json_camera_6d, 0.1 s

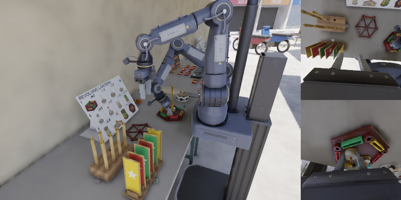R 134 81 1207, 48 71 51, -32 -40 86, 34. L -21 -28 785, 2 90 43, 43 -40 81, 46. Base. Camera 1460, -2 -90 -43
{"right": {"position": [0.134, 0.081, 1.207], "rotation": [-0.818, 0.573, -0.039, -0.322, -0.402, 0.857], "gripper": 0.034}, "left": {"position": [-0.021, -0.028, 0.785], "rotation": [-0.901, -0.171, 0.400, 0.434, -0.396, 0.809], "gripper": 0.046}, "base": [0.000, 0.000, 0.000]}

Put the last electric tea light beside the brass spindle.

{"right": {"position": [0.134, 0.084, 1.208], "rotation": [-0.819, 0.573, -0.039, -0.322, -0.402, 0.857], "gripper": 0.000}, "left": {"position": [-0.021, -0.028, 0.785], "rotation": [-0.901, -0.171, 0.400, 0.434, -0.396, 0.809], "gripper": 0.046}, "base": [0.000, 0.000, 0.000]}
